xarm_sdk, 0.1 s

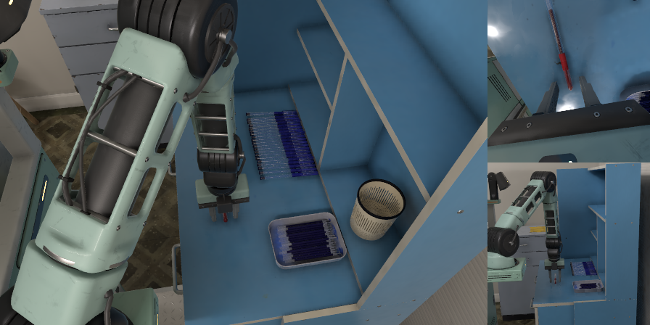R 439 201 20, 0 0 -100, 100 0 0, 40. Camera 418 -259 795, 9 61 -78, 99 -16 -1
arm.set_servo_cartesian([439.1, 201.0, 19.9, -179.8, 0.2, 90.2])
arm.set_gripper_position(309)

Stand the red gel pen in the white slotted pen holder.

arm.set_servo_cartesian([438.6, 201.5, 14.3, -179.9, 0.1, 90.2])
